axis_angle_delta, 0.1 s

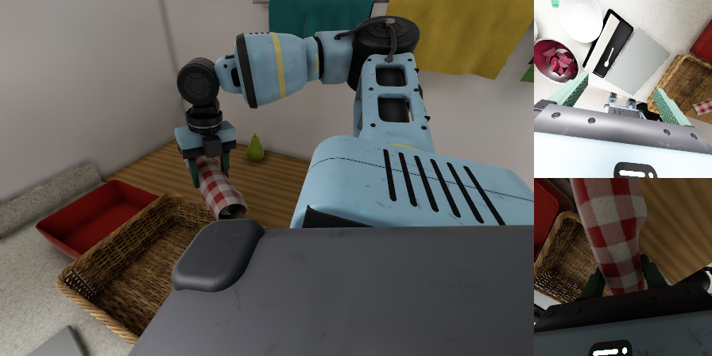R 364 -458 1074, 4 4 -100, -67 -74 -6, 56. L 484 122 1354, 0 0 -100, 0 -100 0, 110. Base. Head -72 36. Camera 108 -84 1391, 25 -77 -59, -95 -31 0

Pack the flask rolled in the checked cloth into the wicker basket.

right position: -1.1 2.9 0.0; rotation: -0.16 0.13 0.98 8.4; gripper: 4.6
left position: 0.0 0.0 0.0
base: 0.0 0.0 0.0
